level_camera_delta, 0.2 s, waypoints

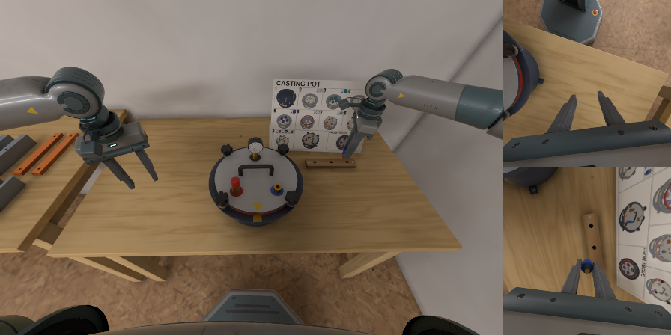R 366 497 508, 0 100 1, 28 -1 96, 26. L -312 423 318, 0 100 0, -89 0 -46, 52. Base. Camera 605, 0 76 65, 100 0 0

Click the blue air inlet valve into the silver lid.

R437464458499500500474 L500500500 B500500500
